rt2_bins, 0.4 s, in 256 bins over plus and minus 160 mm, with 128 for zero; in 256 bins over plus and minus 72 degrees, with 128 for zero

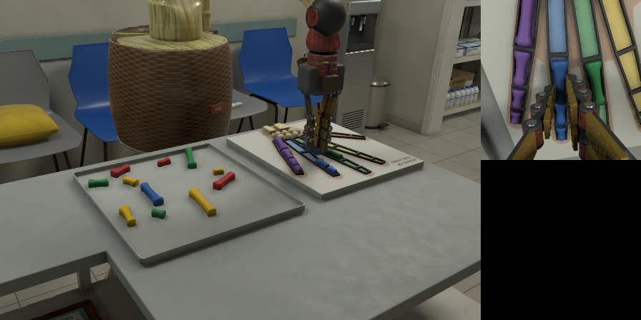R 627 -143 880, 1 0 -100, 46 89 0, 14. Base. Camera 1137 -1063 1289, -57 72 -40, 78 63 2

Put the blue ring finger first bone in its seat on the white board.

0 127 127 121 128 128 128 255 128 128 128
